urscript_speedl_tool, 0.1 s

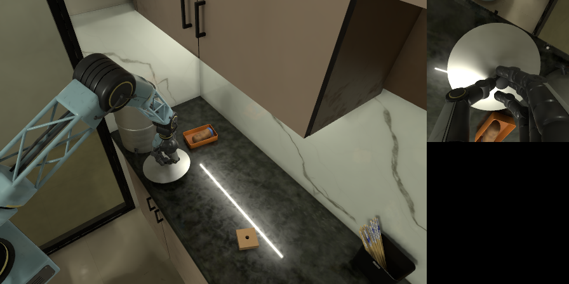R -214 1051 903, -9 99 6, -82 -11 56, 23, tips 0 -15 173, 30 4 172, 0 31 180, -30 3 172. Camera 1141, 1 72 70, 100 -1 0

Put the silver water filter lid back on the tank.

speedl(in_tool([0.006, 0.002, -0.063, 0.00, 0.00, 0.00]), a=5)
rq_move(241)
set_thumb([0.000, 0.000, 0.000])
set_index([0.000, 0.000, 0.000])
set_middle([0.000, 0.000, 0.000])
set_ring([0.000, 0.000, 0.000])
